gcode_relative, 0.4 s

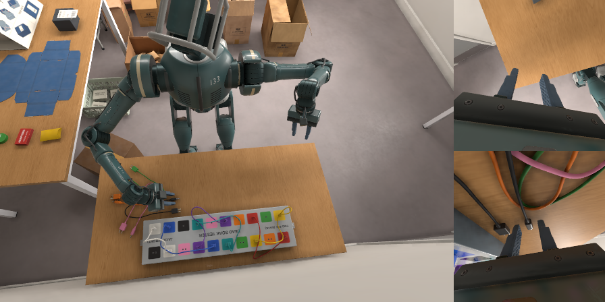R 480 -168 22, -5 55 -84, -100 -8 0, 32. L 315 397 256, 34 12 -93, -52 -80 -30, 42. Base. Camera 711 19 1045, -40 8 -91, 10 99 4

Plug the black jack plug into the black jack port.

T1 G91 G1 X-0.6 Y-0.6 Z-9.2 A2.0 B0.2 C0.0 S31.8
